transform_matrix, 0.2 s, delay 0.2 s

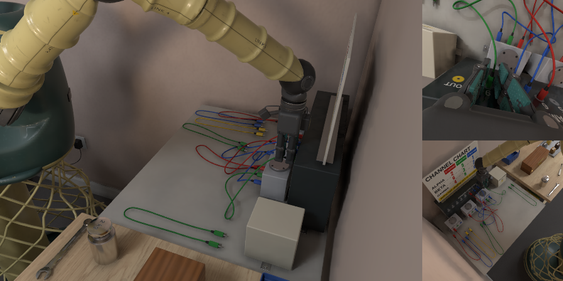R 798 -434 162, 1 0 -100, 60 80 0, 20. Base. Camera 401 -1113 709, 21 81 -55, 97 -26 0
matrix: -0.800 0.600 0.006 0.798 0.600 0.800 -0.001 -0.434 -0.005 0.003 -1.000 0.162; gripper: 0.020
base: 0.000 0.000 0.000

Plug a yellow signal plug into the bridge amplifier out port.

matrix: -0.800 0.600 0.007 0.803 0.600 0.800 -0.002 -0.421 -0.007 0.002 -1.000 0.188
